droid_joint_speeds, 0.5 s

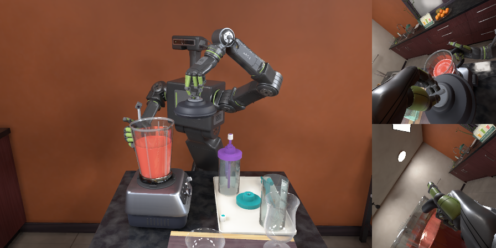R joints 50 -2 -42 85 -6 -27 130, 620 154 1228, 30 93 19, 95 -32 4, 0, tips 67 94 79, 22 39 63, 5 39 55, -12 38 56, -28 44 69. L joints 133 53 -90 80 105 -90 10, 486 298 1358, 1 -1 -100, -92 39 -2, 4, tips 14 -41 124, 24 -59 125, 7 -61 125, -10 -43 56, -22 -42 51. Torso joints 472. Base. Camera 1402 866 1604, -79 -53 -31, -55 83 -1

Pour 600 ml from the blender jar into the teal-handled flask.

[0.00, 0.01, 0.00, 0.00, 0.00, 0.00, 0.00, 1.00, 0.000, 0.000, 0.000, 0.000, 0.000, 0.000, 0.000, 0.000, 0.000, 0.000, 0.000, 0.000, 0.000, 0.000, 0.000, -0.05, 0.63, 0.13, 0.64, 0.11, -0.06, -0.13, 1.00, 0.000, 0.000, 0.000, 0.000, 0.000, 0.000, 0.000, 0.000, 0.000, 0.000, 0.000, 0.000, 0.000, 0.000, 0.000, 0.000, 0.000, 0.000, 0.000]
